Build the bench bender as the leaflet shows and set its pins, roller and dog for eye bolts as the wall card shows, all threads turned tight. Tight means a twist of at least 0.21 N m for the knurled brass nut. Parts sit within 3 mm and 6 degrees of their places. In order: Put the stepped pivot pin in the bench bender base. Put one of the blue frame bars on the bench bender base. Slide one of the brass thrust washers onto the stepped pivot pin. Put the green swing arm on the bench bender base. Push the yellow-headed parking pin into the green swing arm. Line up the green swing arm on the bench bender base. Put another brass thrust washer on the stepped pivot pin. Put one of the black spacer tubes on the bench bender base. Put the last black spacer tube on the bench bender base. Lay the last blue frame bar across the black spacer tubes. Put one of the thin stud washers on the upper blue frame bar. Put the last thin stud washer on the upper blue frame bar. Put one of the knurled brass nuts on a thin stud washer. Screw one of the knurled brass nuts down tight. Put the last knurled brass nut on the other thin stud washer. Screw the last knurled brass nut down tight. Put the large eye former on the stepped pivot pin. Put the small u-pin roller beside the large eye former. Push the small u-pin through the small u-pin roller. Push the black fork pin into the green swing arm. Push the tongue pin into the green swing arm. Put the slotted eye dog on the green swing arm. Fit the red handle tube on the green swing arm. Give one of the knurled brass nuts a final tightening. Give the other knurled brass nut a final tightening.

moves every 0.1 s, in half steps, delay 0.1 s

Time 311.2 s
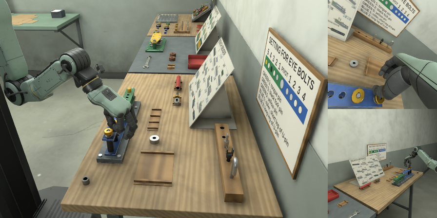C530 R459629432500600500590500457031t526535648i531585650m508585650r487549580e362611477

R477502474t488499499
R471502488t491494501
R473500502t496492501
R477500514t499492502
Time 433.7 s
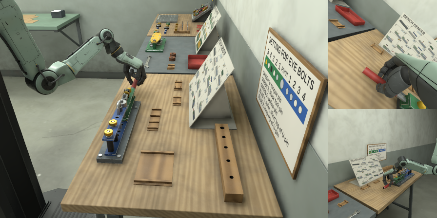C530 R458642560500600500600500496017t520538648i531575649m509574650r486552567e374609494

hold
hold
R501498489
R499498477
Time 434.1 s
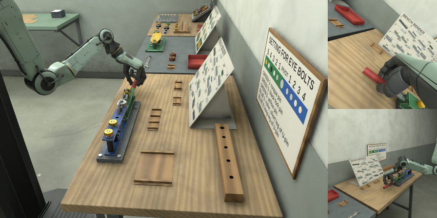C530 R458642559500600500600500496017t520538648i531575649m509574650r486552567e374609493

R499498471
R499498473
R499498477
R499500484
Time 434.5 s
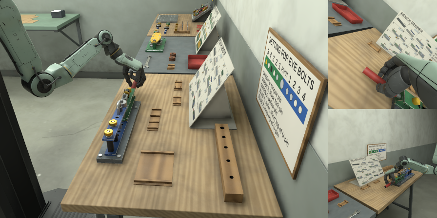C530 R458642554500600500600500496017t520538648i531575649m509574650r486552567e372610490

R500500487
R501498489
hold
hold
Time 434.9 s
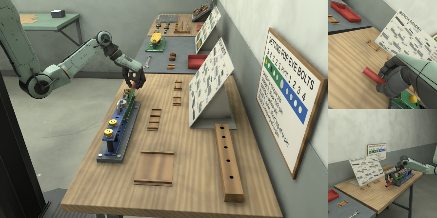C530 R458642551500600500600500496017t520538648i531575649m509574650r486552567e371610488

R500500500
hold
R500498500500498500500
R500498500
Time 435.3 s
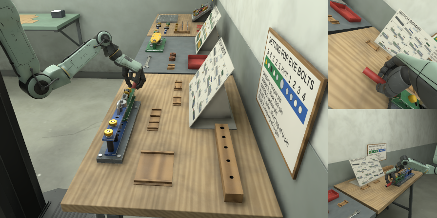C530 R458642551500600500600500496017t520538648i531575649m509574650r486552567e371610488

hold
R500500500t499514496i499494498m499493497
Rt500505499i500498500m500498499
Rt500499500i500501500m500501500
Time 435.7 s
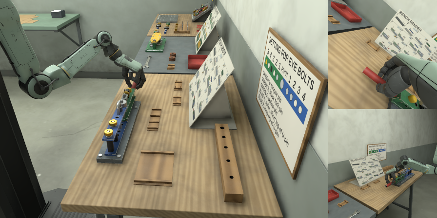C530 R458642551500600500600500496018t520538649i531575649m508574650r486552567e371610488

hold
Ri500501500m500501500
Rt500500499i500501500m500501500
Rt500498500i500503500m500503500
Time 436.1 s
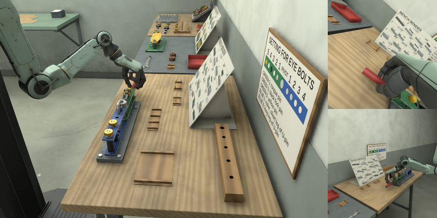C530 R458642551500600500600500497021t520536649i531577650m509576650r486552567e371610488

Rt500493500i500507500m500507500r500498504
Rm500507500r500497507
Rt499495500i500504500r500497509
Rr500499507
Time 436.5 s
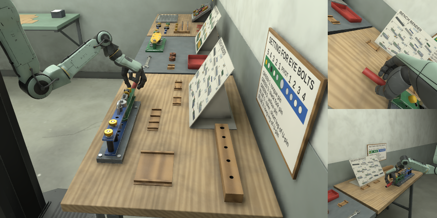C530 R458642551500600500600500497034t520530649i531583650m509582650r486549572e371610488

Rr500500505
Rr500500503
Rr500500502
hold
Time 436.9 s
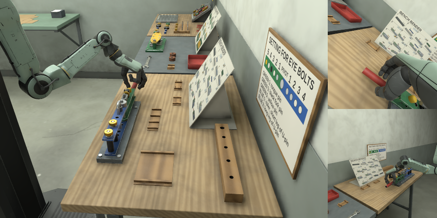C530 R458642551500600500600500497036t519529649i531583650m509583650r486549579e371610488

hold
R500476500
R500448500t500499500i500501500m499501499
R501424497
R499416490m500501500
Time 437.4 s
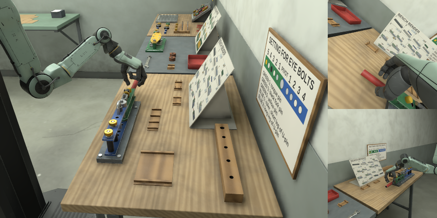C530 R458636551500600500600500497036t519529649i531584650m509584650r486549579e372610489

R496434457
R495464422498502501500
R493484401
R491496396
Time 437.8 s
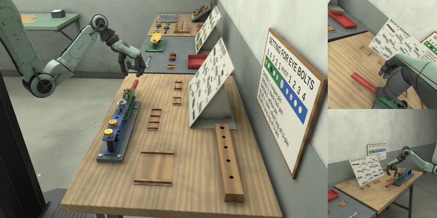C530 R457622539500600500600500496038t519528649i531584650m508585650r486549579e370611486

R490500394500502500500
R491500396
R494500397
R494502397498502501500
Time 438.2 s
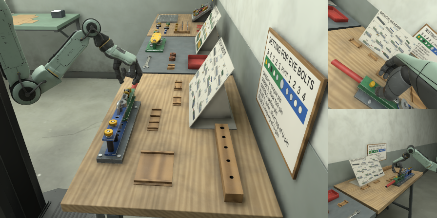C530 R455622515500600501600500495038t519528649i531584650m509585650r486549579e360611477

R492502399
R493500401
R492500404497502499500
R493500408
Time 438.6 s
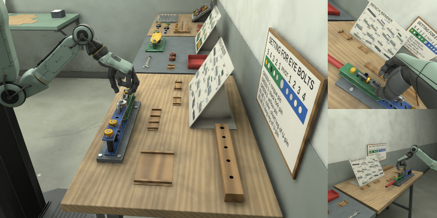C530 R453622492500600501600500494038t519528649i531584650m509585650r486549579e351611476

R492500412498502501500
R493500414
R495500413
R495500413498502501500
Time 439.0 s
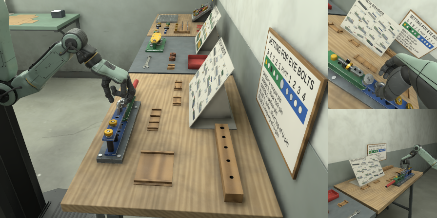C530 R451622473500600501600500494038t519528649i531584650m509585650r486549579e349611479

R493500416
R494500424498502501500
R496502436
R497506459
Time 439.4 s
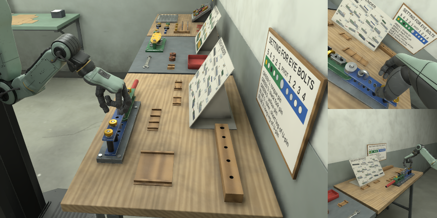C530 R450622455500600501600500492038t519528649i531584650m509585650r486549579e354611480

R499508477
hold
hold
hold
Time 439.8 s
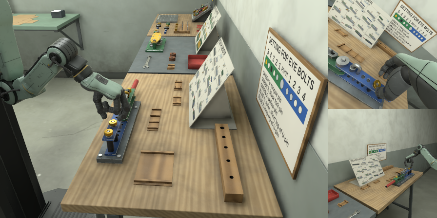C530 R450623450500600500600500492038t519528649i531584650m509585650r486549579e354611480

hold
hold
hold
R498514501
R496528501499502498500
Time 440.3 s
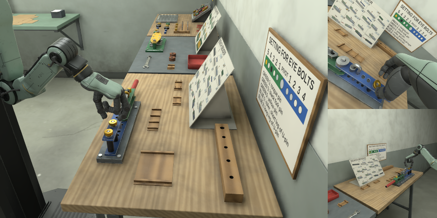C530 R450624450500600500600500492038t519528649i531584650m509585650r486549579e353611480

R496530501
R496522501
R498512501
hold
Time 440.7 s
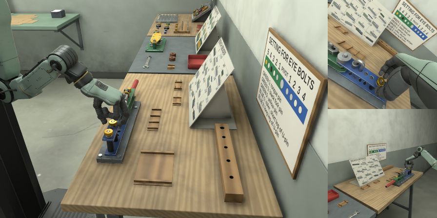C530 R449629450500600500600500491038t519528649i531584650m509585650r486549579e349611482

hold
Rt500502500i500499500m500498500
R500500500t500505500i500496500m500495500
Rm500495500
Rt500504500i500496500m500495500
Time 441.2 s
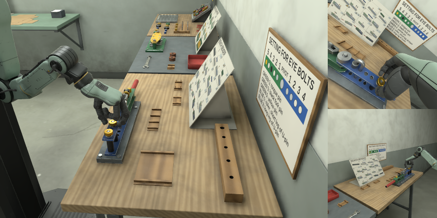C530 R449629450501600500600499491030t520532649i531581650m508581650r486549579e349611482

Rt500504500i500496500m500495500
Rt500504500i500496500m500495500
Rt500501500i500496500m500499500
Rt500499500i500495500
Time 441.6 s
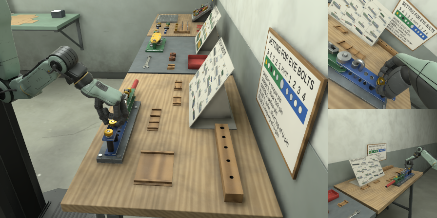C530 R449629450501600500600499491025t520534649i531577650m509578651r486549579e349611482

Rt500507498i499498499m499495498
Rt502521494i498492497m499488495r500500497
Rt503529491i498488496m499485494
Rr500500496
Rr500500497
Rt502526491r500500497
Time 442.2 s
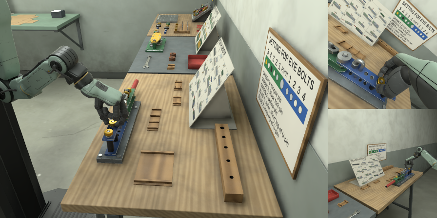C530 R449629450501600500600499491021t520536648i531576650m508577650r486549576e349611482

Rr500500497
R500500500500502500500r500501497
R500498500500512500500
R502498499500524500500r500501497
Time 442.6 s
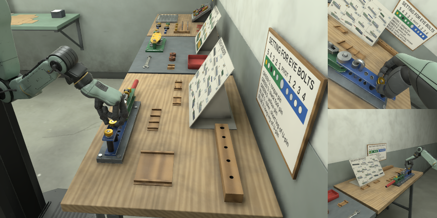C530 R449629450501600500600499491021t520536648i531576650m508577650r486549572e349611482

R502500499500528500500
R499500498500528500500t504528490i498488496m499485494r500501497
R499498498500528500500t506531488i497486495m499483493
R501498497500528500500t507534486i497484494m499481492r500501498
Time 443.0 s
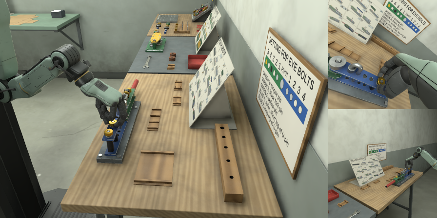C530 R449629451500600500595500469020t516537648i532575649m508577650r486551569e346610482

R501498497498518501500t509536485m500480491r500501499
hold
Rt511536485m499480491
hold
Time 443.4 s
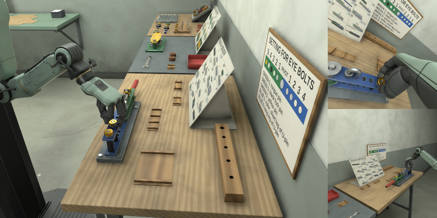C530 R449629451500600499592500460019t515537648i532574649m509577650r486552567e346610481

hold
hold
hold
R501498497500510500500t512536485i496484494
R499498498500518500500
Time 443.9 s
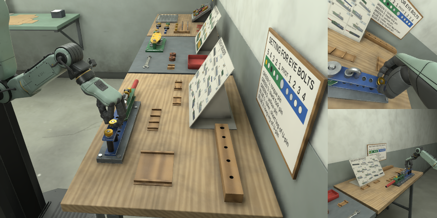C530 R449629451500600499591500459019t516537648i532574649m507576650r486552567e346610481

hold
R501500497500504500500
hold
Rt513537485i496483494
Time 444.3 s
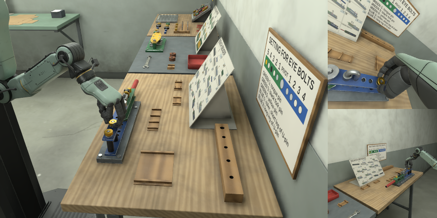C530 R449629451500600500588500453019t516537648i532574649m507576650r486552567e345610481

R500498500500502500500
hold
Rt514536484i496482493
hold
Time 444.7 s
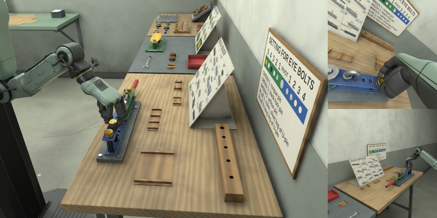C530 R449629451500600500588499453019t516537648i532575649m507576650r486552567e345610481

R502500499500504500500
R502500499500510500500
R500498500500516500500
R502498499500514500500
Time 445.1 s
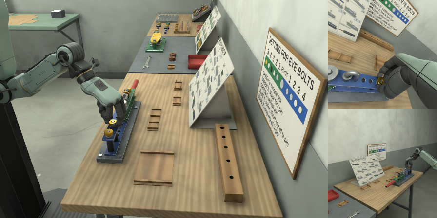C530 R449629450501600500587499450019t517537648i532575649m507575650r486552567e345610481

Rt514537485
hold
hold
Rt515537484m500482492
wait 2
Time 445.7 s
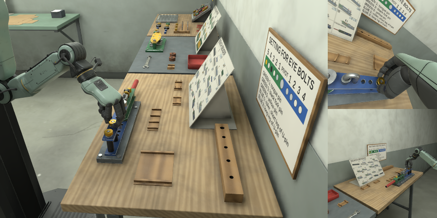C530 R449629450501600499584499446019t517537648i532574649m508575650r486552567e346610480

R500500500500510500500
R500500500500518500500
R500498500500514500500
Rt516537484i495481493
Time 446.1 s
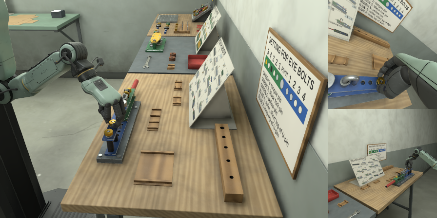C530 R449629450501600499580499440019t517537648i532575649m508575650r486552567e346610480

hold
hold
hold
hold
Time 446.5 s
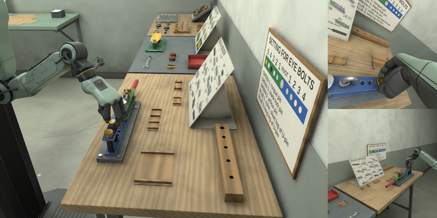C530 R449629450501600499580499440020t519536648i530576650m508574649r486552567e346610480

hold
Rt508520494i499489497m500492497
Rt499500500i500499500m500499500
Rt500499500i500501500m500501500
R501500504
Rt502500499i499501499m500500499
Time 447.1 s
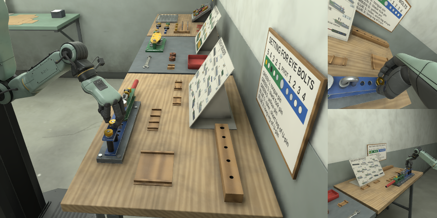C530 R449629450501600499579499439024t517534649i530578650m508576650r486552567e346610480

Rt501500500i500501500m500501500
Rt501496500i500505500m500504500r500500501
Rt501493500i500508500m500508499r500498506
Rt501494500i500506500m500508499r500497508
Rt501498500i501502500m500504500r500497508
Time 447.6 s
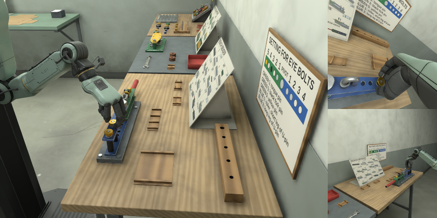C530 R449629451501600499579499439035t519529648i530584650m508582649r486550571e346610479

Ri501498500r500499506
Rm500499500r500500504
Ri500499500m500499500r500500503
hold
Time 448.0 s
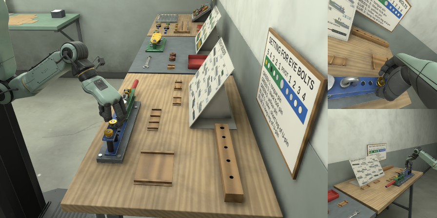C530 R449629451501600499579499439037t519528648i531584650m508585650r486548578e346610479

hold
Rt500503500i500497500m500497500
R499500498t500504500i500495500m500495500
Ri500495500
Rt500503500i500495500m500495500
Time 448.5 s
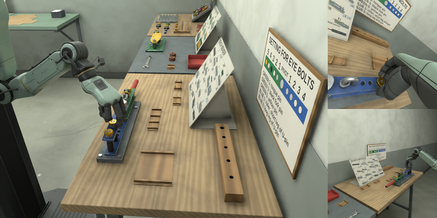C530 R449629450501600499579499439029t520532648i531579650m508580650r486548580e346610480

Rt500503500i500495500m500495500
Rt500503500i500495500
Rt500504500i500500499m501500500
Rt500506499i499496499m500497499
Rt502521494i498489497m499490496r500501497
Rt503533487i497481494m499483492r500500496
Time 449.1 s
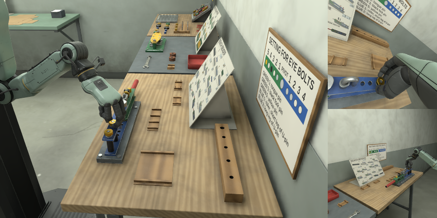C530 R449629450501600499579499439024t520534649i531577650m509577650r486548580e346610480

Rt504535486i497480493m499482492
Rt504536485i497479492m499482492r500500497
Rr500500497
R500500500500502500500r500500497
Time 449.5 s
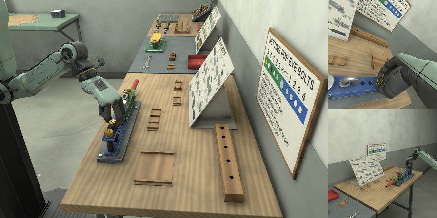C530 R449629450501600499579499439020t520536648i531576650m507575649r486549575e346610480

R500500500500514500500r500501497
R500500500500524500500r500501497
R500500500500528500500
R500500500501528502500r500501497
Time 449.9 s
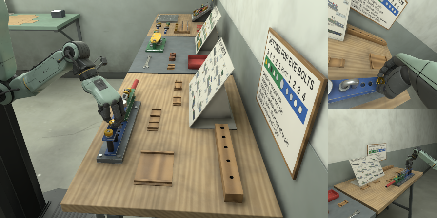C530 R449629450501600499571499430019t518537648i531575650m507575649r486549571e348611478

R500500500501528502500
R500500500500528500500
R499500498500520500500t510535486m500481492r500502498
R499500498501512502500
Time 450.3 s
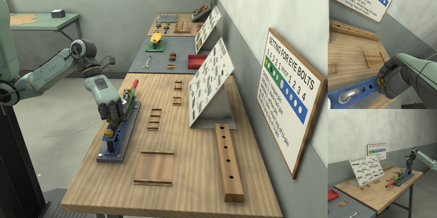C530 R449629451501600499557499418018t514537648i532574650m507575649r486550569e351611477

R497500499501510502500t513535485i496481493r500501499
R497500499500508500500
R497500499500508500500
R498500501500508500500t514536485m499481491
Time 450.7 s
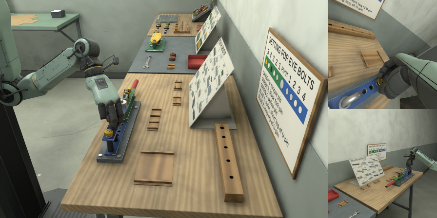C530 R449629450501600499550499413019t514537647i532574650m508575650r486552567e353611477

R500500500500508500500
R500500500501510502500t515536485
R500500500501510502500
R500500500500508500500
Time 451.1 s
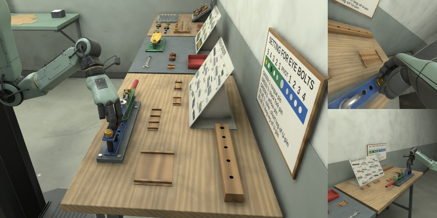C530 R449629450500600499544499410018t514537647i532574650m508575649r486552567e355611477

R500500500502508499500t517536485i495479492m499482492
R500500500502510499500
R501500502500510500500
R501500502501510502500
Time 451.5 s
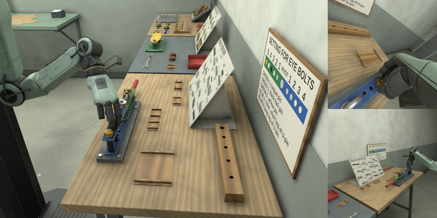C530 R449629450501600500539499408019t517537648i533574650m508574649r486552567e356611477

R500500500501510502500
R500500500500510500500
R500500500500510500500t516537484
R500500500500508500500
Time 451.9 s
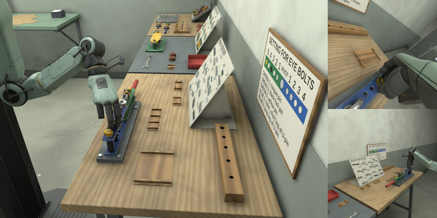C530 R449629450501600500534499406019t517537648i533574650m508575649r486552567e358611477

R500500500500506500500
hold
hold
Rt509519494i497489496m500491496
Rt500499500i500499500m500499500
